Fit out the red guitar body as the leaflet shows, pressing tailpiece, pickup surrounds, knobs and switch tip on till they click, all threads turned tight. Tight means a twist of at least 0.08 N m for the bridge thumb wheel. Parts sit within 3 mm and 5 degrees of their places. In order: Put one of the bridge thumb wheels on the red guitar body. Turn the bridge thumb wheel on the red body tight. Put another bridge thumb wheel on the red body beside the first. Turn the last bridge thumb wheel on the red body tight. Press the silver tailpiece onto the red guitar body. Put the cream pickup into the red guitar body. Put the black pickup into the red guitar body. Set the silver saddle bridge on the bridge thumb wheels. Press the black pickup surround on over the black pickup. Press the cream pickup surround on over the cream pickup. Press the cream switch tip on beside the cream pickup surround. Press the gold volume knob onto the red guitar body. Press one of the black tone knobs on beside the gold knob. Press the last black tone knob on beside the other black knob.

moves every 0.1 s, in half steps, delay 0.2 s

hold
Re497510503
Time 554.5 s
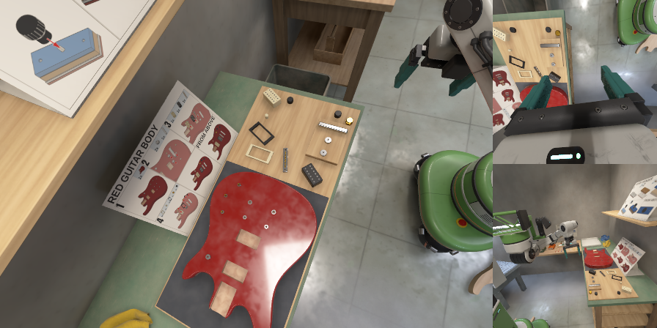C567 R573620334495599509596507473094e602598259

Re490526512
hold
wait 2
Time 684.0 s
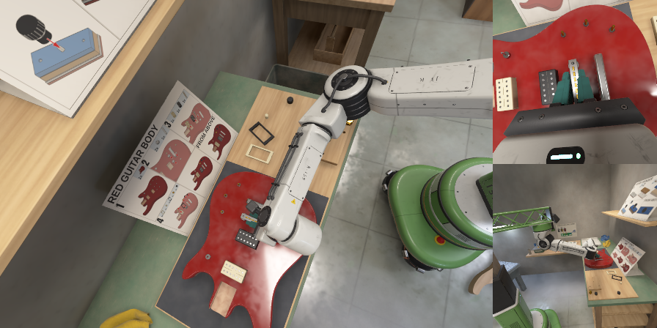C567 R471687277442578526541500591020e537623336

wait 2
R500474500
R501448504500500500539
R503432530500506500500
R504436564500510500500
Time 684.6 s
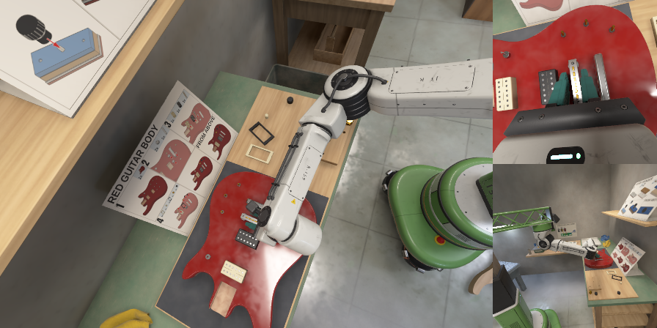C567 R471686277442578526541500591025e537622337

R506460598500516500500e527472569
R507490621502518501500e540484575
R508506632502520501500e550494576
R508504632501522502500
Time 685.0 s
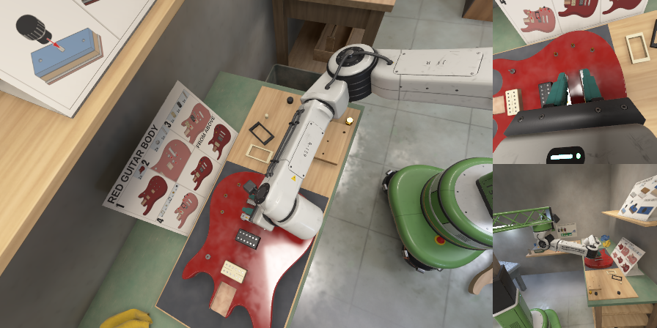C567 R472673289444577529547500588036e539616347

R508504632501522502500
R509506630502520501500
R508506632502520501500
R509506630502520501500
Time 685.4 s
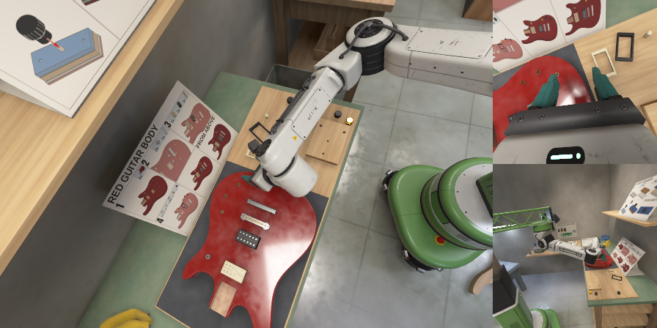C567 R474675317448576538559500580064e551615362

R509508630501520502500
R510514626499520502500
R510538599500516500500
R505562566502512501500
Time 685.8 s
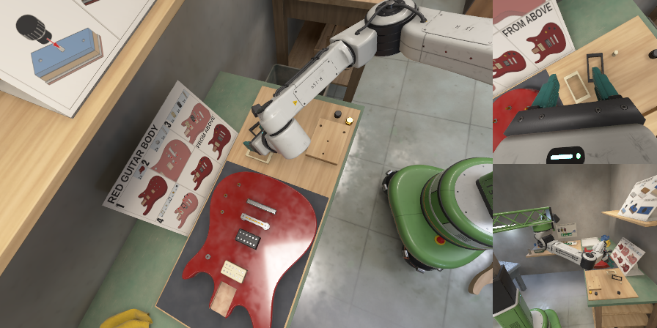C567 R475676345454576546571500571064e563614373

R501562532
R501546511
R502526501500500500500
hold
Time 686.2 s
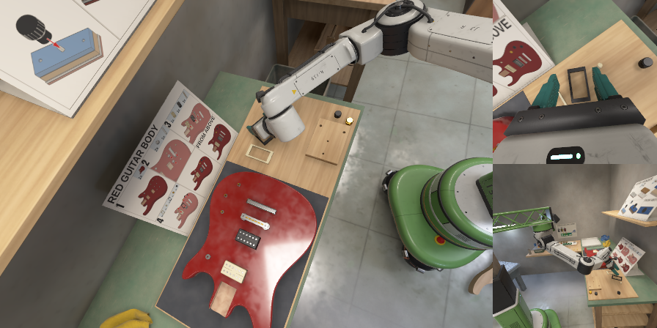C567 R477687360458575551577500564064e569619374

hold
hold
hold
R500500500
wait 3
R501514498
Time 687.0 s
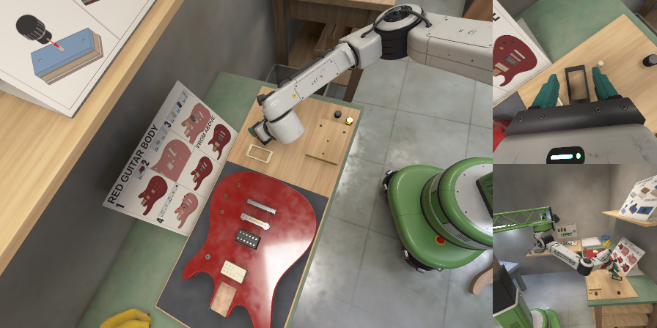C567 R477690361458575551577500564064e569621374

R501530498
R500540500
R500538500
R501534498
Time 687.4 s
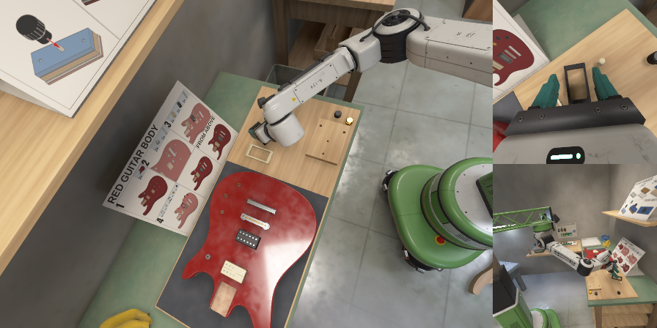C567 R477694360458575551577500564064e569622373

R500524500500500500460
R500512500500500500460
R500504500500500500460
hold
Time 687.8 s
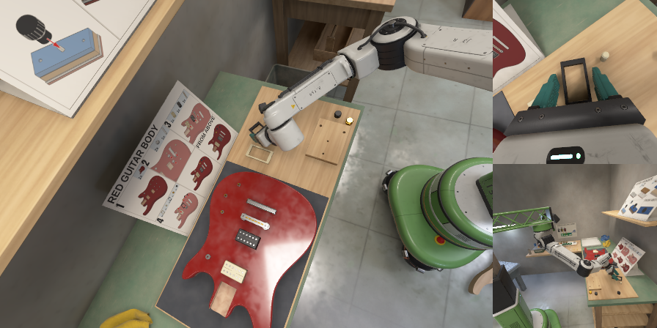C567 R477701361458575551577500564064e568626371

hold
R502498501500500500460
R500498500500500500490
R500500500500500500490
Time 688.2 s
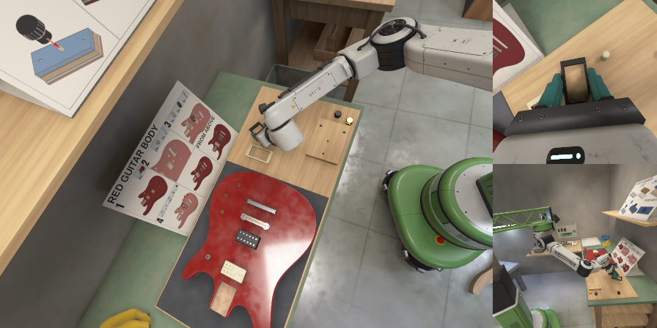C567 R477701360458575551577500564049e568626371

R500500500500500500490
Re498494501
hold
hold
hold
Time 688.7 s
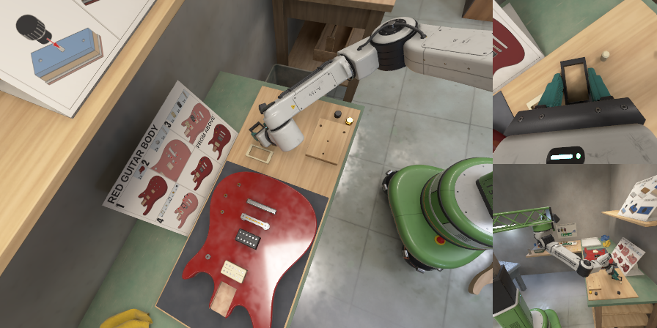C567 R477701360458575551577500564049e568626371

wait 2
R500476500
R501450498
R499422496
R498408487500498500500
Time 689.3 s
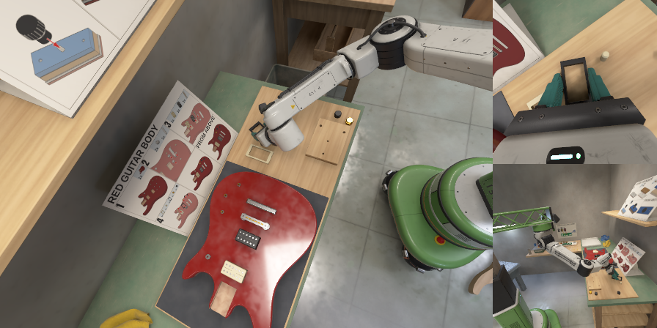C567 R477700360458575551577500564049e568625371

R494412457500494500500
R492430422500490500500
R487460396500486500500
R486482385500484500500
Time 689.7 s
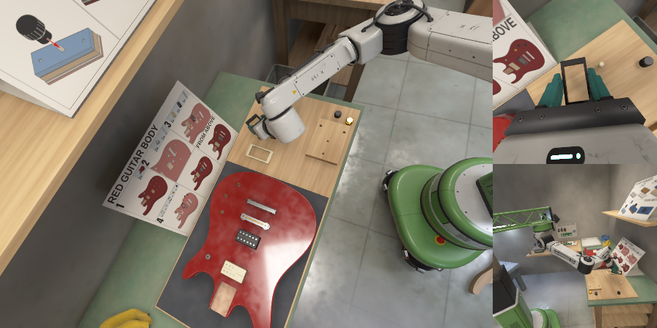C567 R476682356457575550575500566049e567616374

R486496379500484500500
R487498377500484500500
R487496377500482500500e442500443
R487496377500482500500
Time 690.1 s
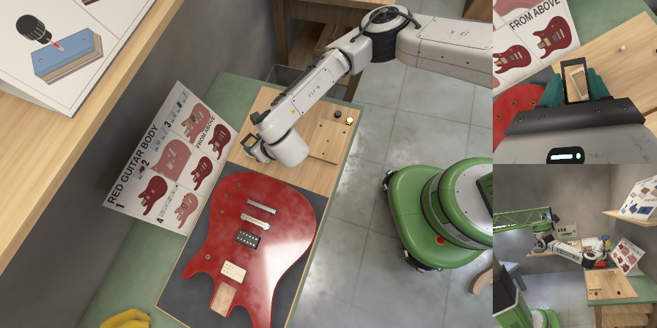C567 R473677333452575545568500574049e557616367

R486496379500484500500
R486496379500484500500
R486496379499484502500
R487496377499482502500
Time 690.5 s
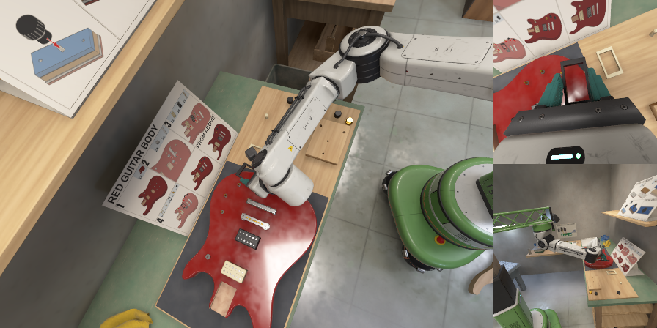C567 R470676307447575538558500581049e545616354

R487496377500482500500e450478416
R488498381500484500500e453470415
R491514399498486499500e469492424
R494534423498490499500
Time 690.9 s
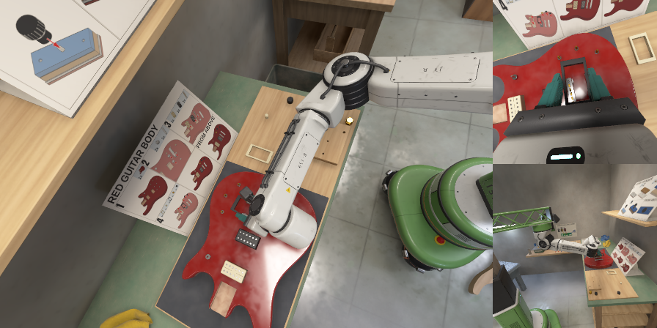C567 R467675281442575532548500588049e534615337

R496540457500494500500
R498536485500496500500
R500522500
hold
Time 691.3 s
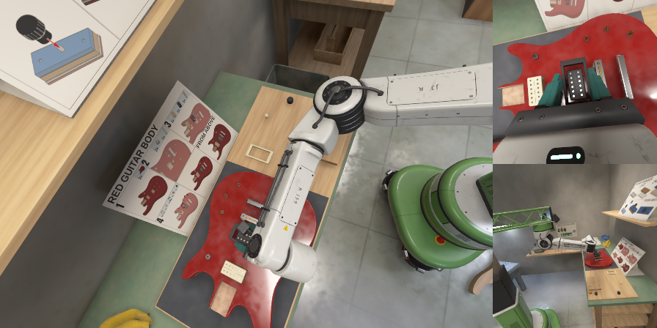C567 R466681264440575527541500591049e530616323

R500500500
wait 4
R500502500
R500506500
R500510500
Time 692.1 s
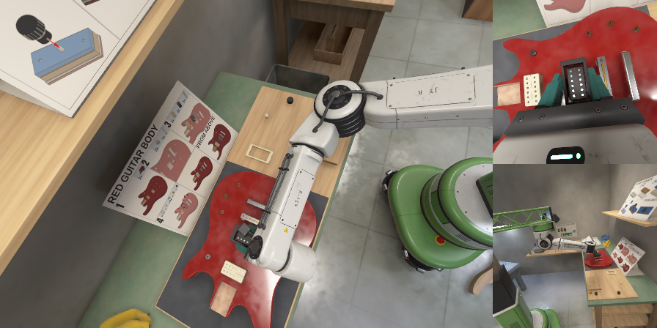C567 R465684264440575526540500592049e530618323

R500508500
R502508501
R502508501e495494494
R500508500e493488494
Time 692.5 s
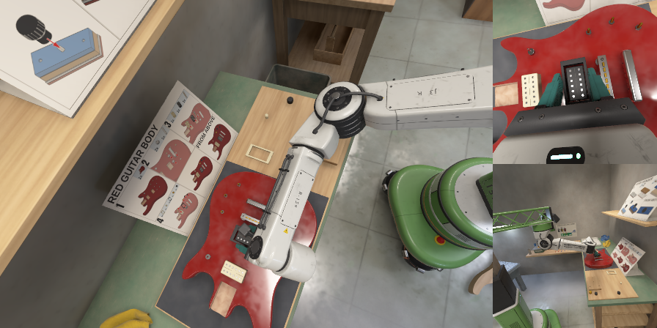C567 R465686264440575526540500592049e530618323

R500508500e493486494
R500508500e495492494
R500508500e497498495
R500506500
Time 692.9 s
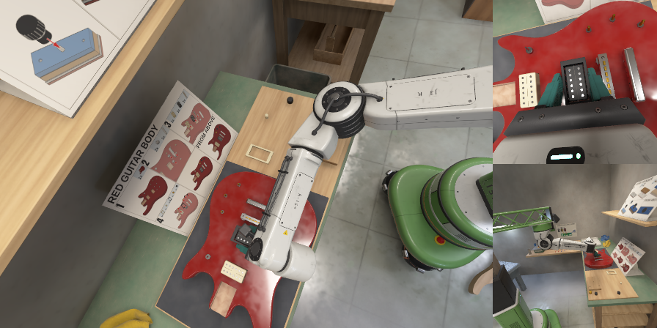C567 R465688264440575526540500592049e530617322

hold
hold
hold
R500506500
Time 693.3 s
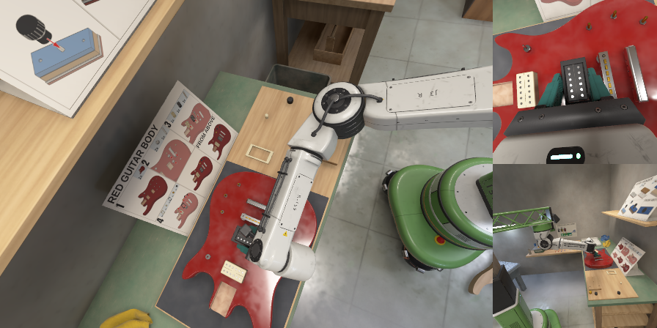C567 R465689264440575526540500592049e529617321

R500512500
R500516500
R500520500
hold
hold
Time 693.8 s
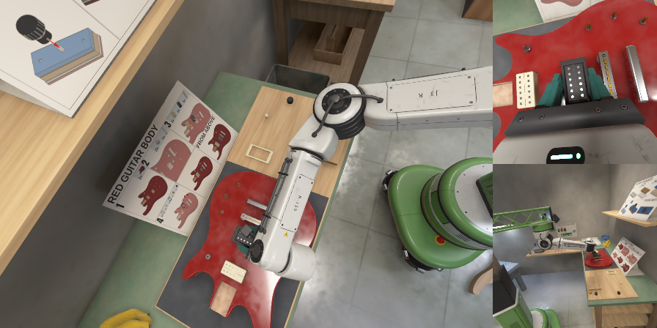C567 R465689264439575527540500591049e529617321

R499508502
R499500502
R500498500
R500498500
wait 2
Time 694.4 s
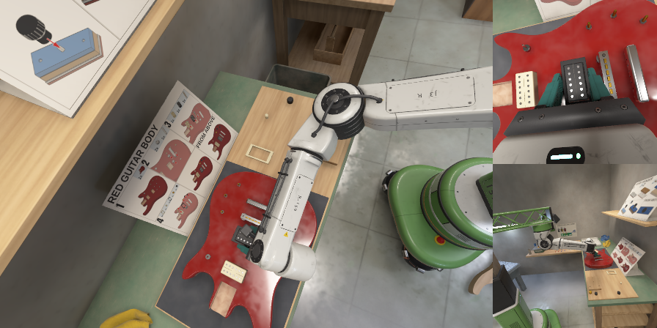C567 R465689264440575526540500591049e529617321

R500498500500500500510
hold
hold
hold
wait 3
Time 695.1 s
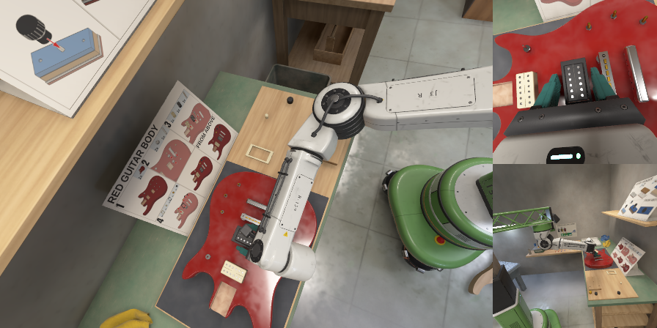C567 R465689264440575527540500591059e529617321

hold
R500476500
R501450504500500500505
R502426520
R505422539
R507446575500502500500
